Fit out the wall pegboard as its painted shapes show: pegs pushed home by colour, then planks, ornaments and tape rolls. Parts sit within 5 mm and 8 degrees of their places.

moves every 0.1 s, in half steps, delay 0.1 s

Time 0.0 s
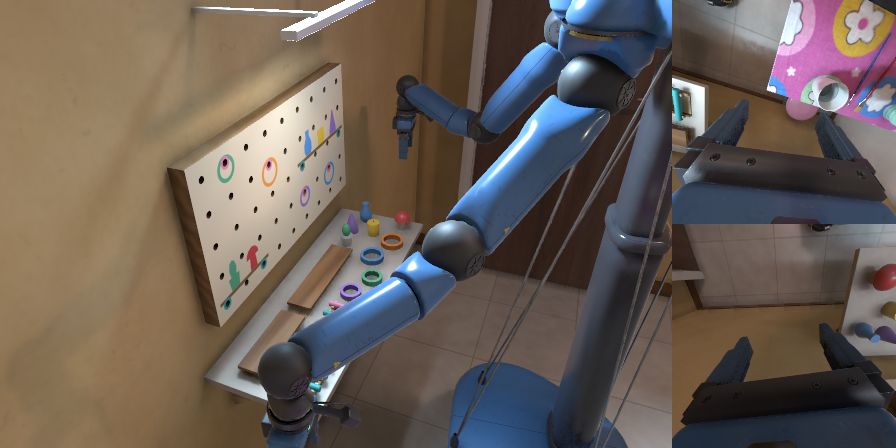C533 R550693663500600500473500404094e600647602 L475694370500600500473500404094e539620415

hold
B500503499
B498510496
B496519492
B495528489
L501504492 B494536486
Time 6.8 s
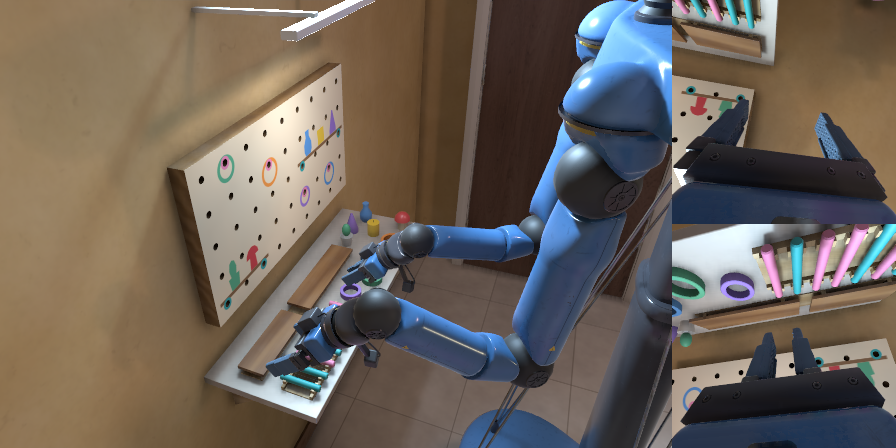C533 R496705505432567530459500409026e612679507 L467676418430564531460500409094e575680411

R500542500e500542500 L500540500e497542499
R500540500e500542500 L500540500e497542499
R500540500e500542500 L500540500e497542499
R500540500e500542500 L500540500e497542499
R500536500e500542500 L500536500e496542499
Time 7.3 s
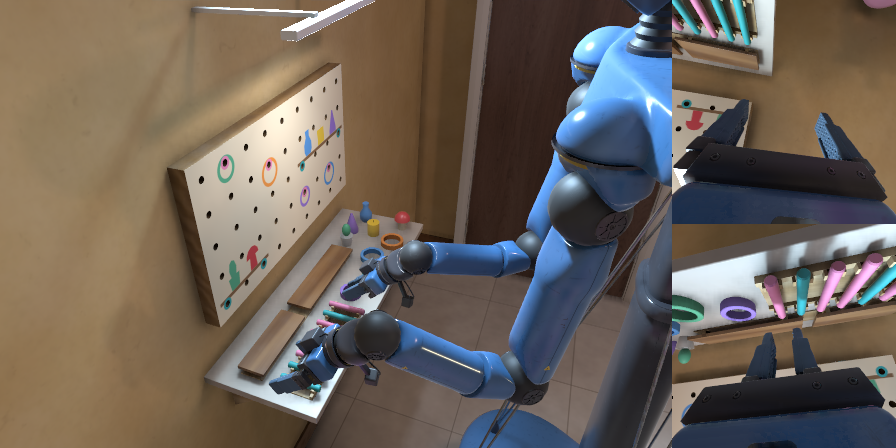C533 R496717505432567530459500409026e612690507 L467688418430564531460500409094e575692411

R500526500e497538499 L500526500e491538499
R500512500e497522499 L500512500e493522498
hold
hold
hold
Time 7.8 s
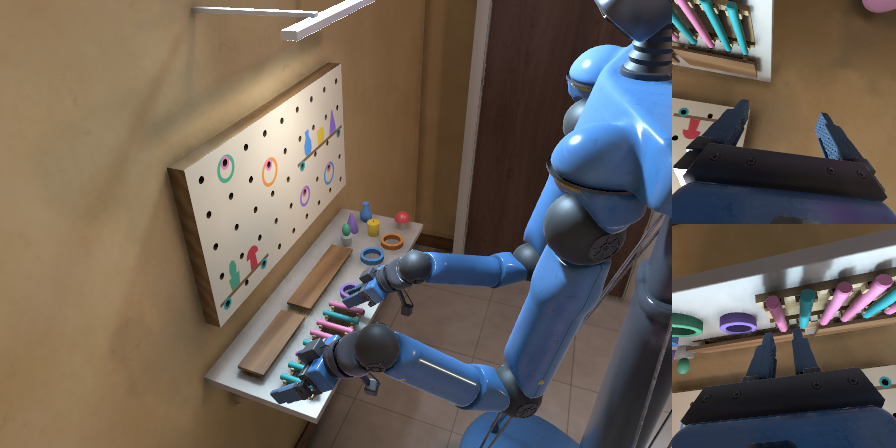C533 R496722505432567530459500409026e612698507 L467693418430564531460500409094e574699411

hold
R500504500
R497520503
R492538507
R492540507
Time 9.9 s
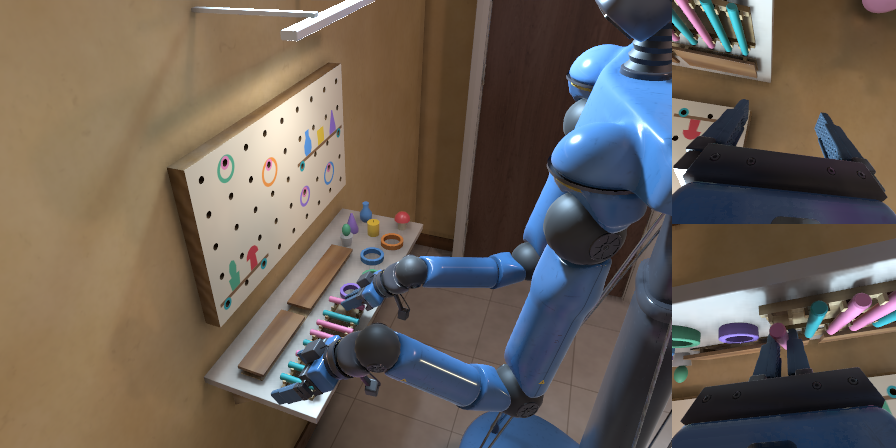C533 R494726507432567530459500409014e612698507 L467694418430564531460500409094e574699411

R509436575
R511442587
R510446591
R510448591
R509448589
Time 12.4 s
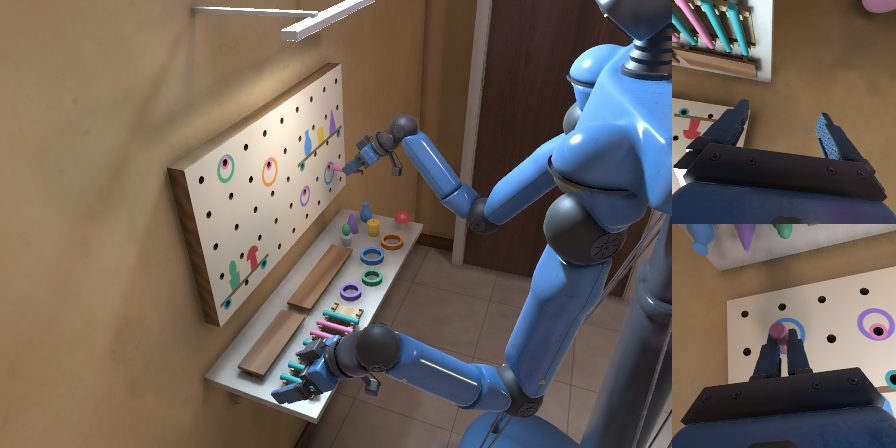C533 R498674593432567531459500409014e589684540 L467694418430564531460500409094e574699411

R491502505
R489502506
R491500505
R491500505
R491498505
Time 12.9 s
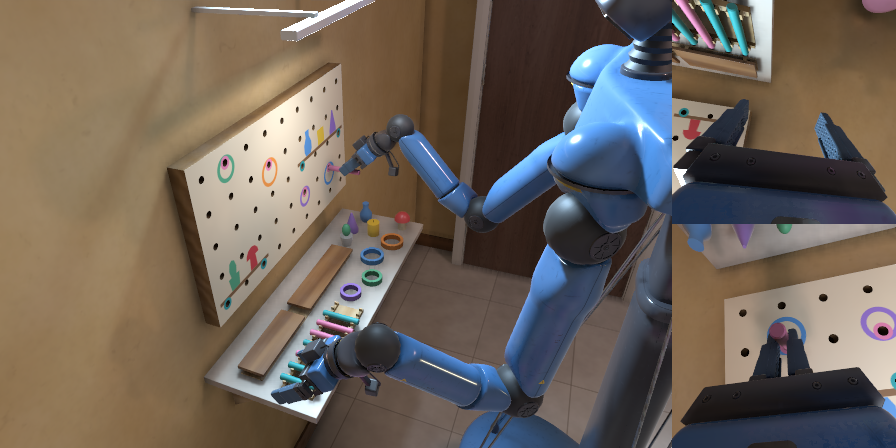C533 R495674595432567531459500409014e588684541 L467694418430564531460500409094e574699411

R489498504
R487500506
R487500506
R485500507
R483500507
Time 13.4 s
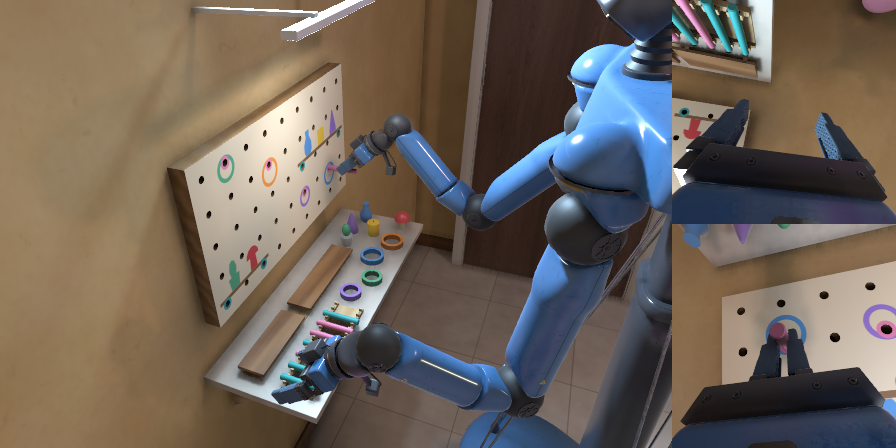C533 R494674595433568530459500409014e586682542 L467693417430564531460500409094e574699411

R483500507
R483500507
R482500508
R482500508
R483500507
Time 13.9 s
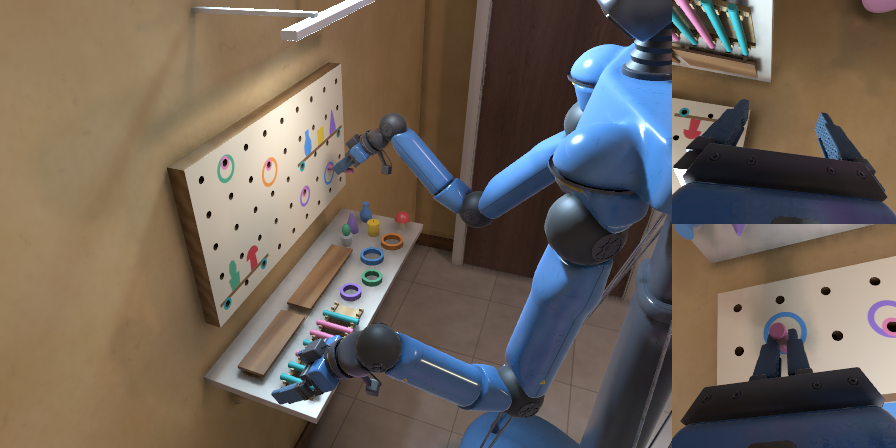C533 R491674597433568530459500409014e584681543 L467693417430564531460500409094e574699411

R483500507
R482500508
R478500511
R496502501501500502500
hold
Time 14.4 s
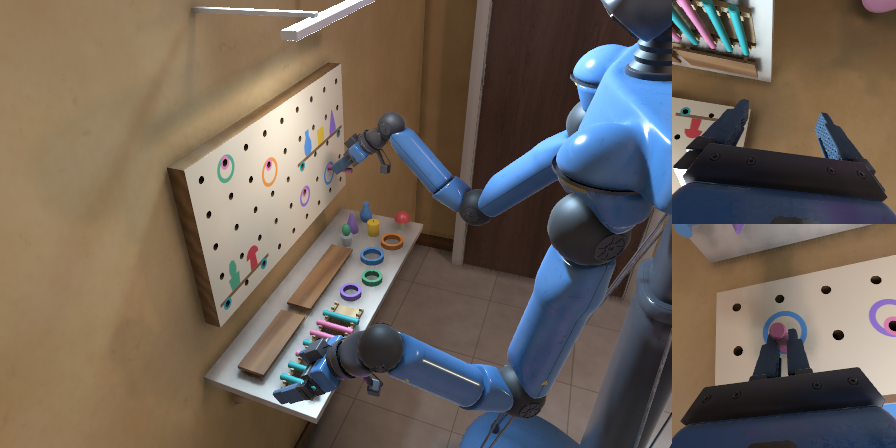C533 R490674597433568530459500409014e583679544 L468693417430564531460500409094e575699411

hold
R494502502
hold
hold
R498500501501500502500
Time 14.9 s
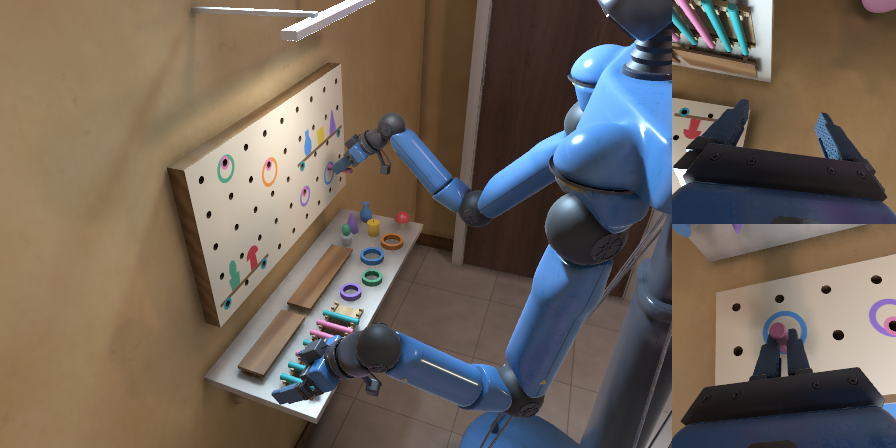C533 R490674597433567530459500409014e584680543 L467693417430564531460500409094e574699411

R499500498501500502513
hold
hold
hold
hold
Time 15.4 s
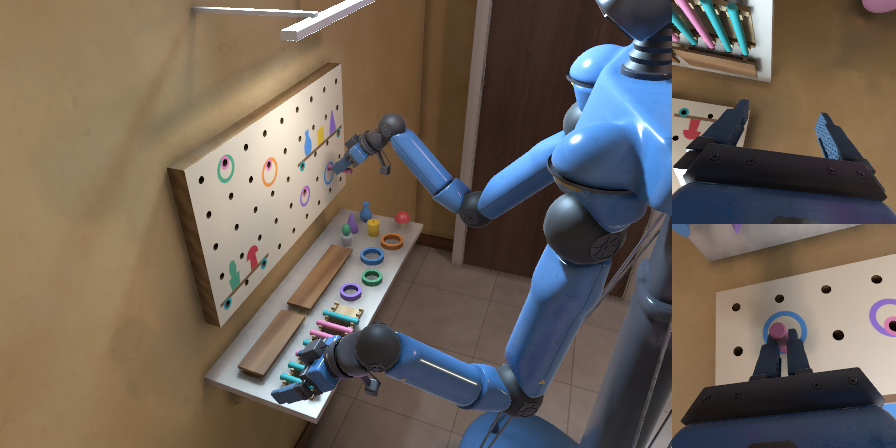C533 R490674597432567530459500409020e584681543 L467694418430564531460500409094e574699411

R502500499
hold
hold
hold
hold
R524500488 L508508525500500500494
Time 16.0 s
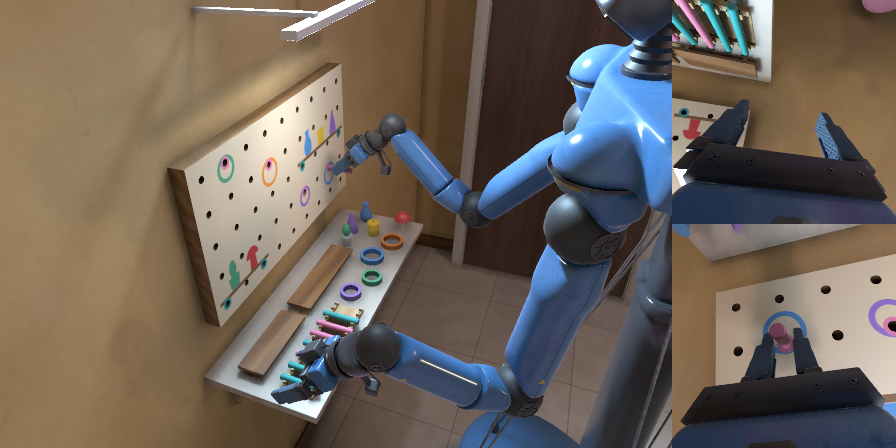C533 R490674597432567530459500409027e584681543 L467694418430564531460500409094e574699411

R552500477 L519516553500500500483
R571500473 L529524577
R583502471 L533526590499500498473
R591510477 L535530598
R593520487 L533532599499500498474
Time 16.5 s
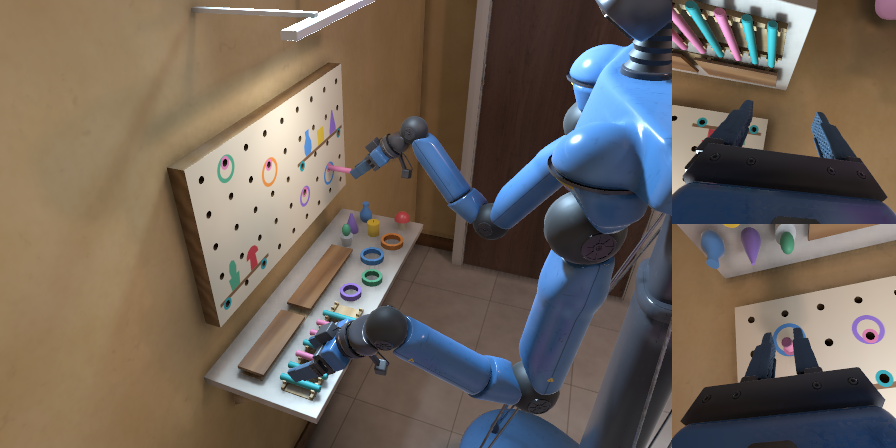C533 R507675590432567531459500409027e594688538 L473699436430565530460500408076e583700413

R593530502500500500500 L533532597
R595540514503500501500 L533530599500502500489
R594546525 L533530599500502500500
R591546530501500502500 L533530599499500498490
R585544530501500502500 L533532597
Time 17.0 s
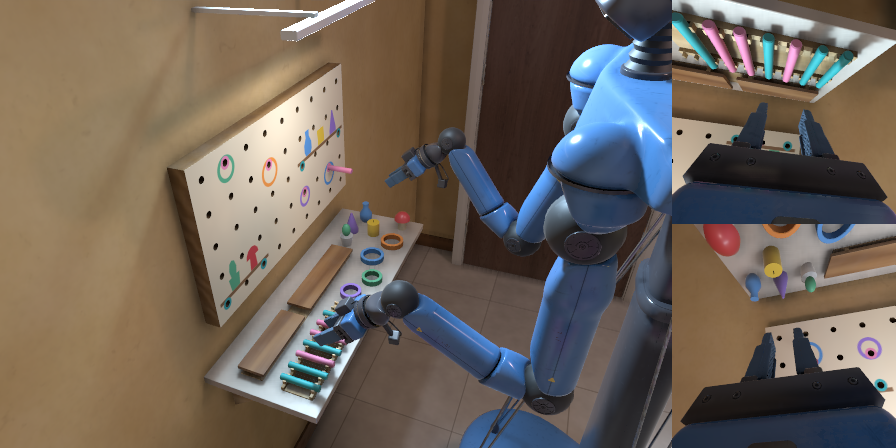C533 R533684593431566531459500409027e613696530 L482708463431566530460499408039e589700412

R576542526501500502500 L530534595501502497493
R557532520 L525538586
R538522513 L517542572
R519510507 L507542548
L500534525
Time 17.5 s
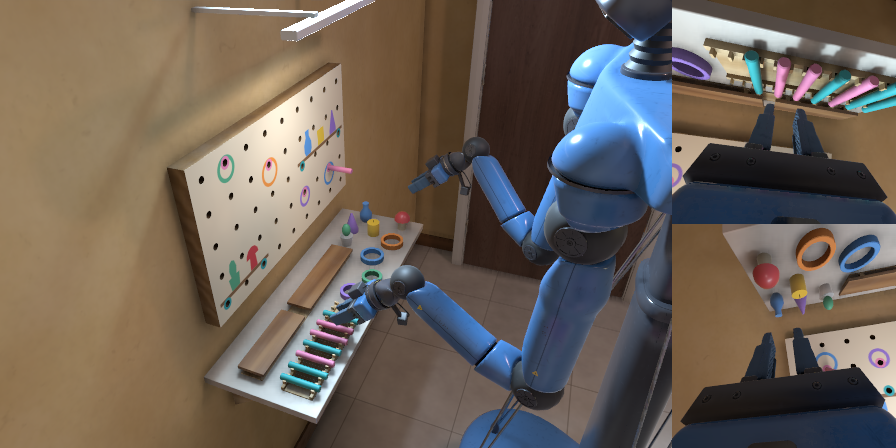C533 R549693599430564531459500409027e624699523 L489719486432567530459500409029e586700415

L499518509
hold
L499500498
hold
L500504500
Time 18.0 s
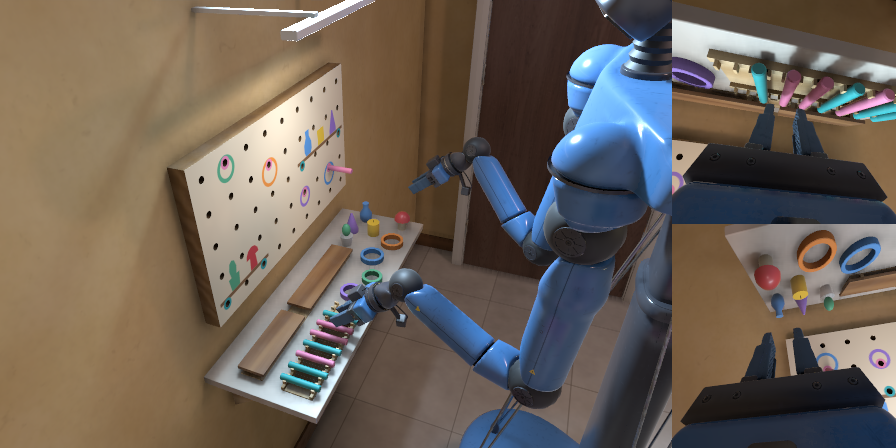C533 R549693599430565531459500409027e624699523 L489722488432567530459500409029e585700416

L496520501
L492536502
L492540502
L492534502
L496520501
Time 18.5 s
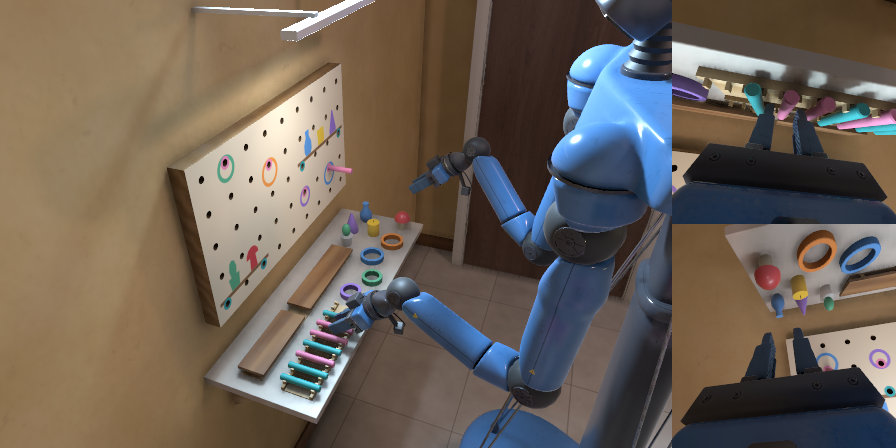C533 R549693599430565531459500409027e624699523 L487730489432567530459500409029e585700416

hold
hold
L502498499499500498471
hold
hold
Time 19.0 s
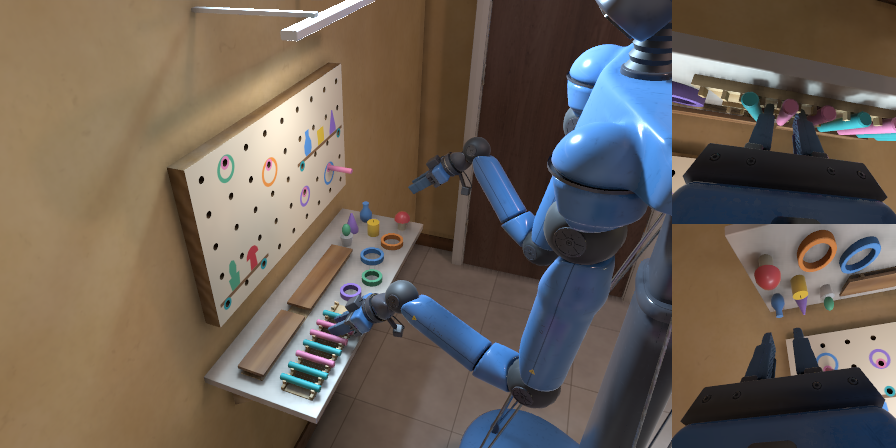C533 R549693599430565531459500409027e624699523 L487731489432567530459500409029e584700416

hold
hold
hold
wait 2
L499476504
L500450513
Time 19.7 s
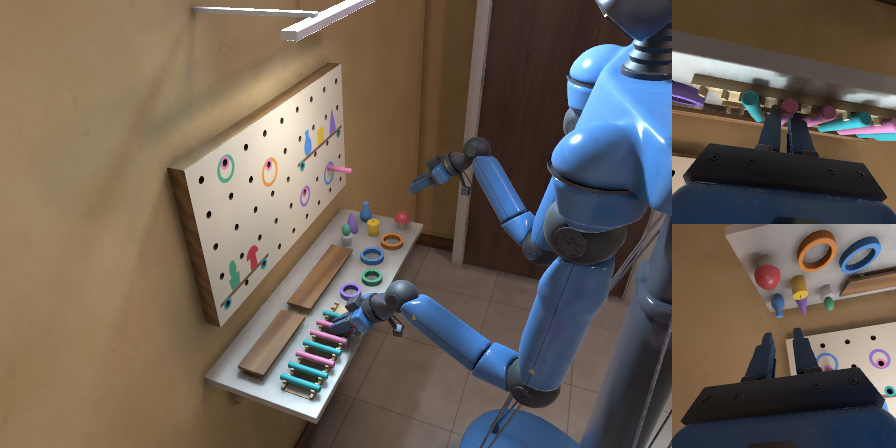C533 R549693599430565531459500409027e624699523 L487731489432567530459500409015e584700416

L501434529
L500430546
L501432563
L503436575
L503438581
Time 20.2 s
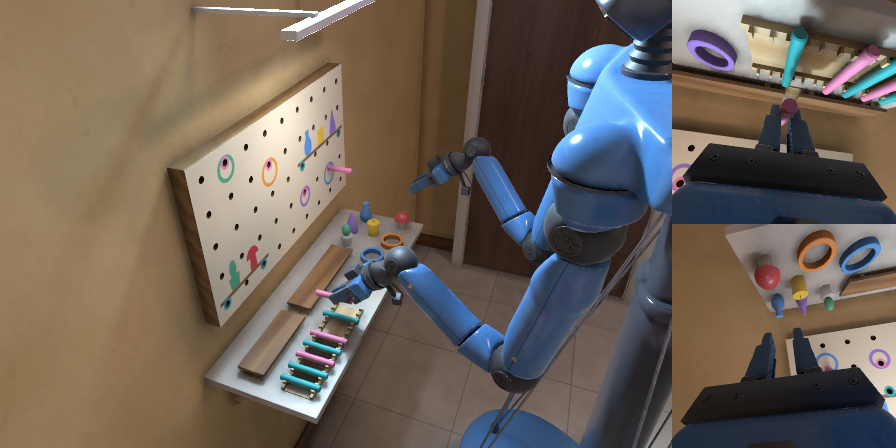C533 R549693599430565531459500409027e624699523 L487713501432567530459500409015e578699424

L503438581
L503440581
L503440581
L503440581
L503440583
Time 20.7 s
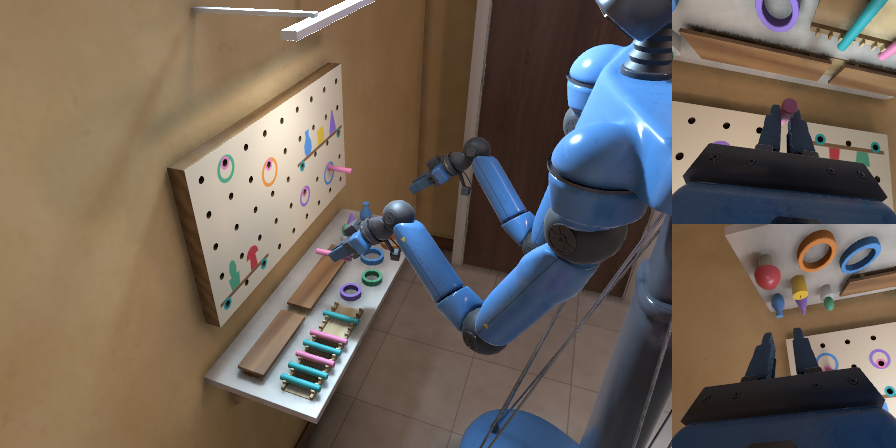C533 R549693599430565531459500409027e624699523 L488696523432567530459500409015e567693443

L503440583
L503442581
L500444578
L496446575
L487454565
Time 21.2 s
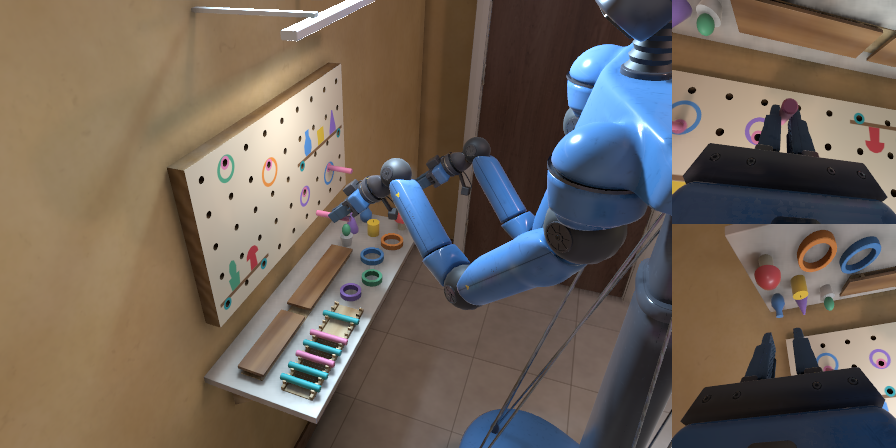C533 R549693599430565531459500409027e624699523 L488681546432567530459500409015e561680464

L478466555
R500500500 L473478540
L474490525
L485496511
hold
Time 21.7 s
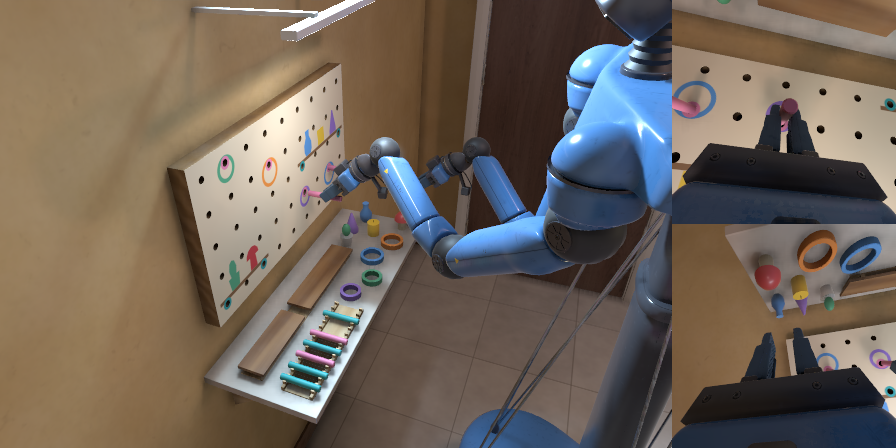C533 R549693599430565531459500409027e624699523 L482674557432567530459500409015e555668475

hold
hold
hold
L496498499
L492498501
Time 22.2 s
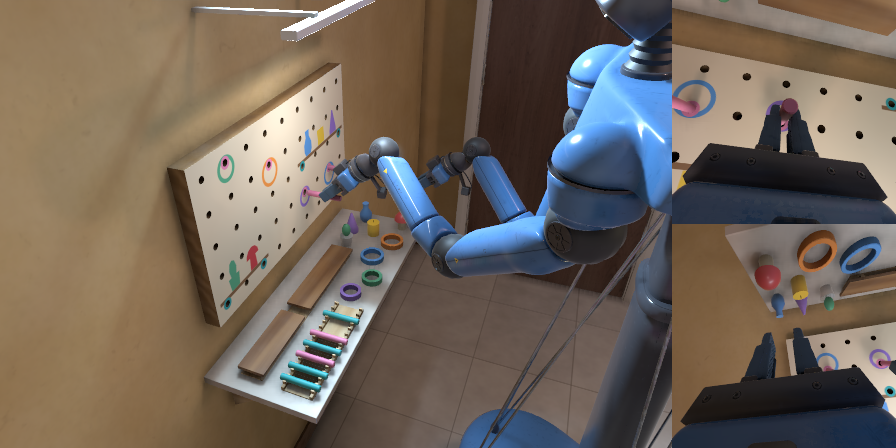C533 R549693599430565531459500409027e624699523 L482674557432567530459500409015e555668475

L490498501
L490498503
L491498505
L491500505
L490500503
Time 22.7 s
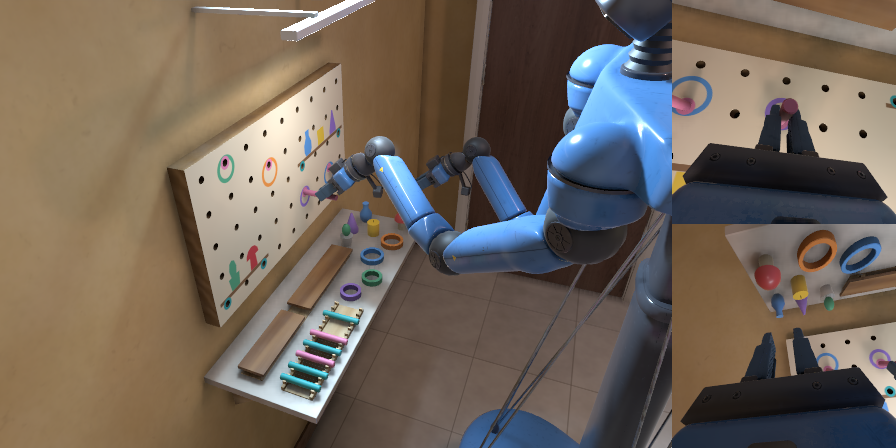C533 R549693599430565531459500409027e624699523 L479674558432567530459500409015e554666476

L489498504
L487500506
L485500507501500502500
L485500507
L483500507
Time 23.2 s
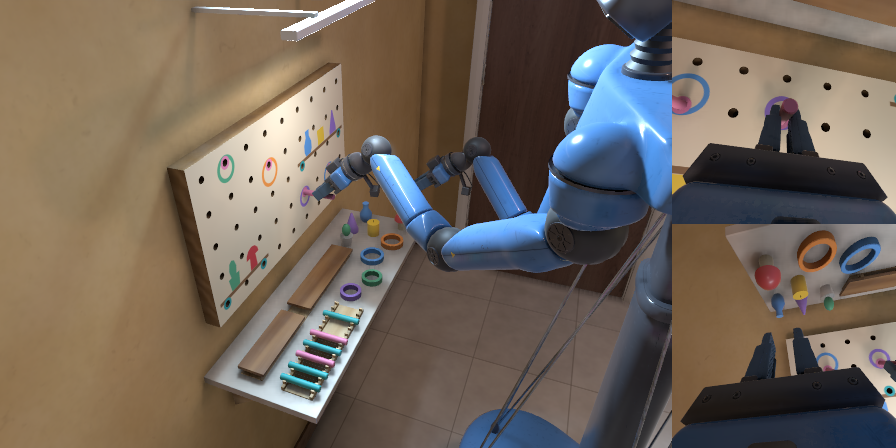C533 R549693599430565531459500409027e624699523 L477674559432567530459500409015e552664477

L483500507
L485500507
L485500507
L483500507
L483500507
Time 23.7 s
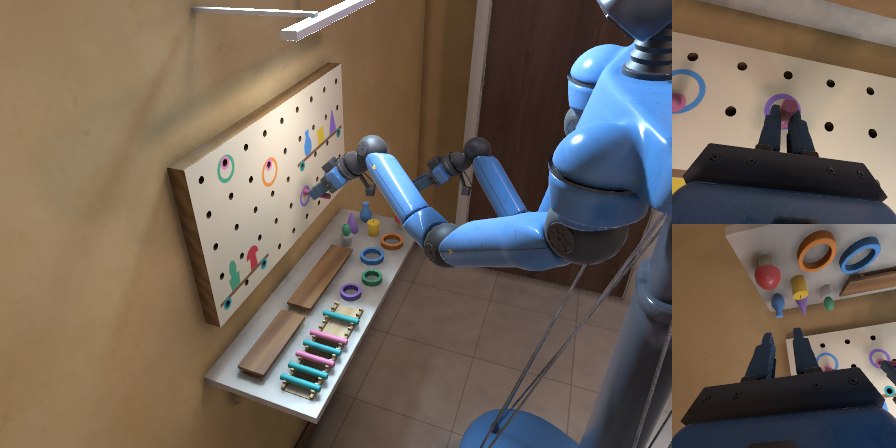C533 R549693599430565531459500409027e624699523 L474674560432567530459500409015e551662478

L482500508
L478500509
L497502503500500500500
L497502503501500502500
hold
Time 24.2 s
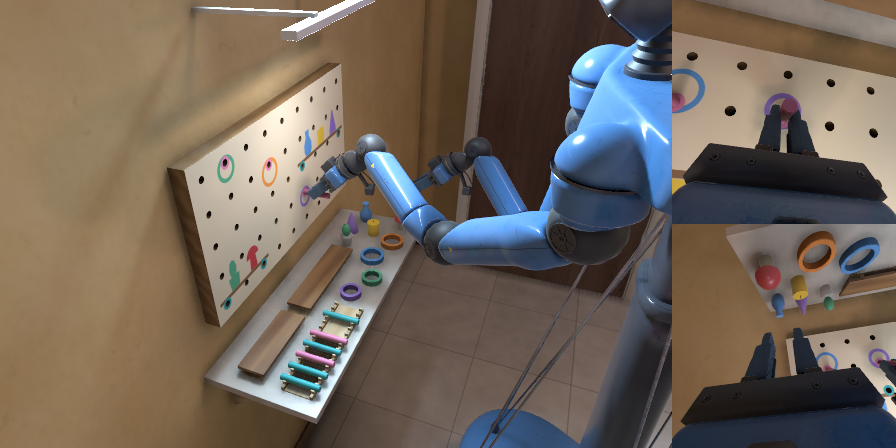C533 R549693599430565531459500409027e624699523 L474674560433568529460499408015e550661478

L494502502
hold
hold
L498500501503502501500
L500500500503502501513
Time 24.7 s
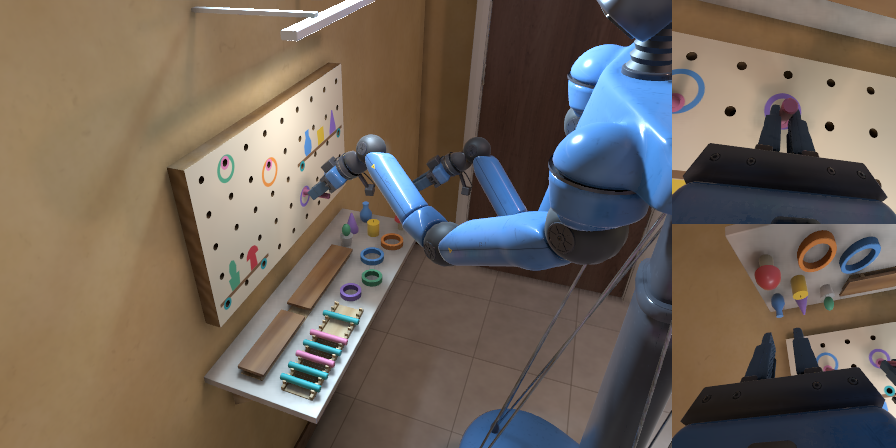C533 R549693599430565531459500409027e624699523 L474674560432567530459499409015e551661478

hold
hold
hold
hold
L502500499
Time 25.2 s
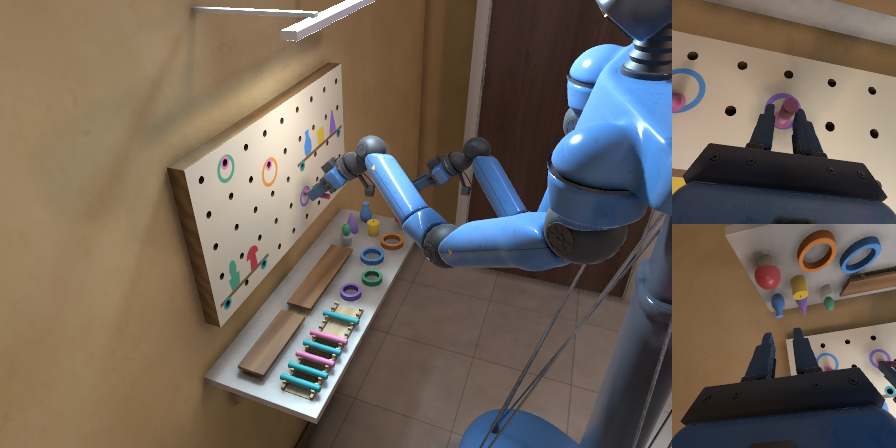C533 R549693599430565531459500409027e624699523 L474674560432567531459500409028e551662477

hold
hold
hold
hold
L524498488
L548500479
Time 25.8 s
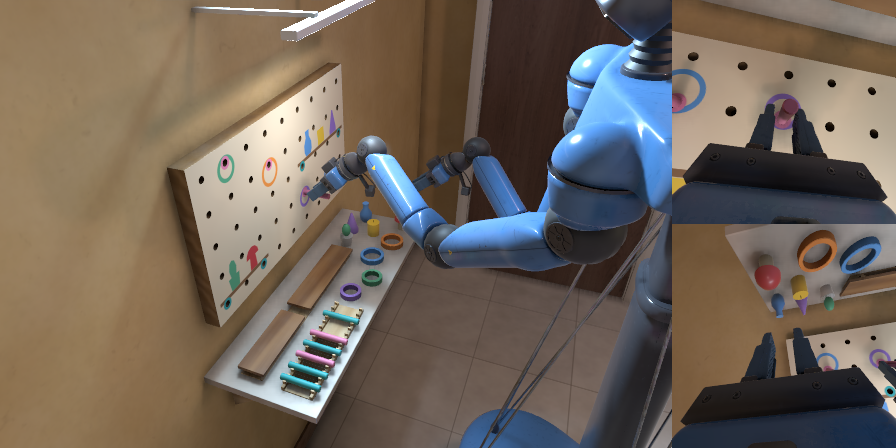C533 R549693599430565531459500409027e624699523 L475674560432567531459500409028e551663477

L566502469
L573502460
L567512445
L554524432
L531536421
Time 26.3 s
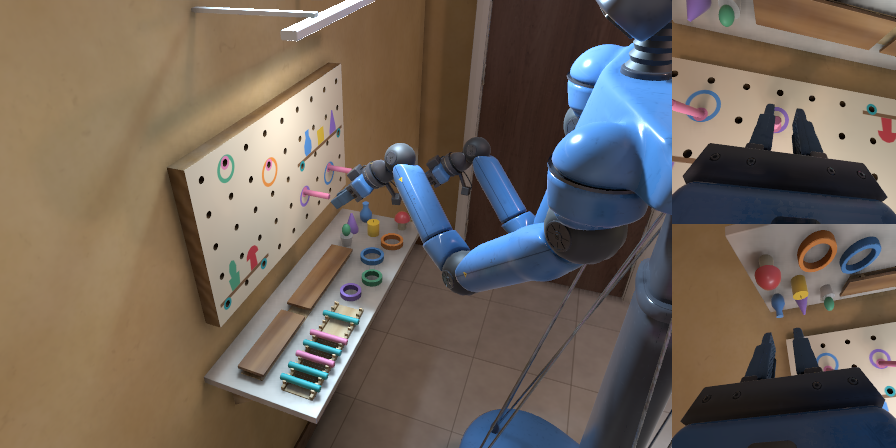C533 R549693599430565531459500409027e624699523 L492676549432567531459500409028e560675470

L510546413
L494552409
L487554407498498501500
L488552409
L488552409
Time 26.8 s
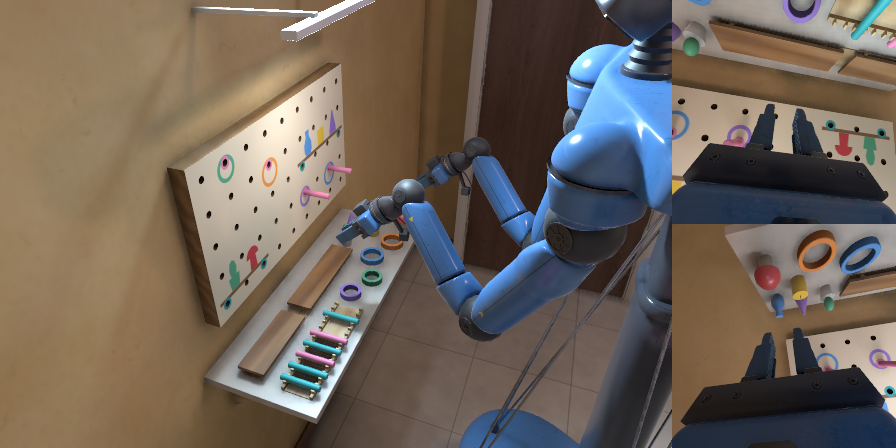C533 R549693599430565531459500409027e624699523 L493689525432567530459500409028e567690450

L486552410
L486552410
L486552410
L486552410
L487552412
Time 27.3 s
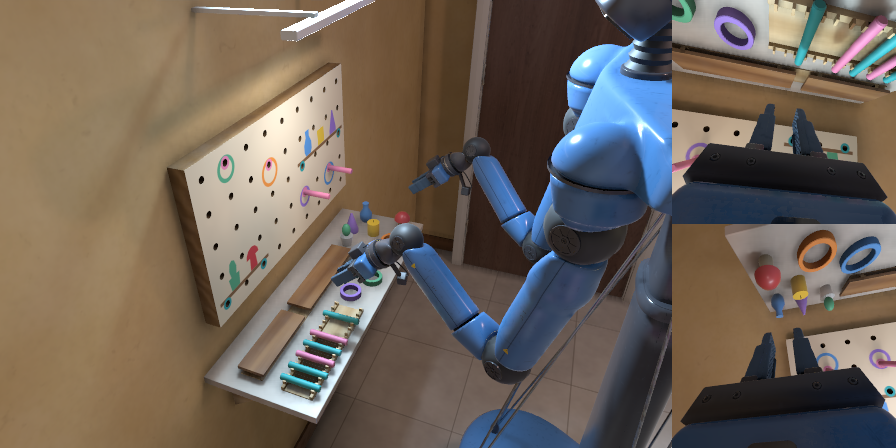C533 R549693599430565531459500409027e624699523 L490703500432567530459500409028e575698429

L488554416
L487556426
L486556442
L487548464
L489536487
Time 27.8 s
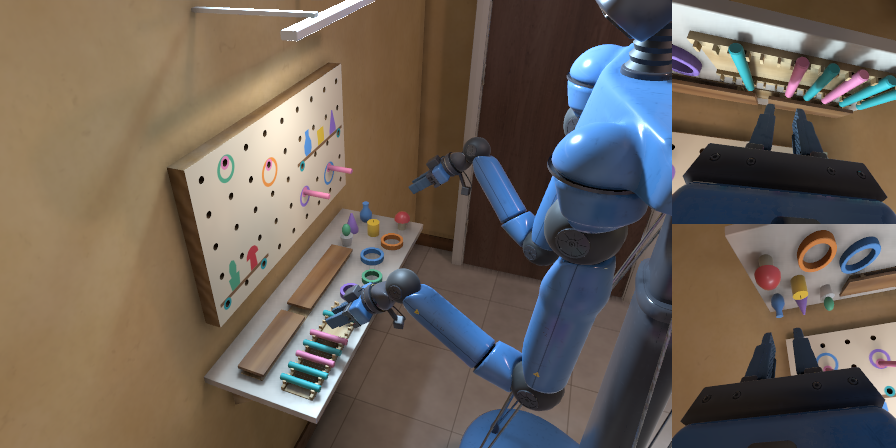C533 R549693599430565531459500409027e624699523 L486718480432567530459500409028e585700415

L494520495
hold
L500500500
hold
L500502500
L497520503
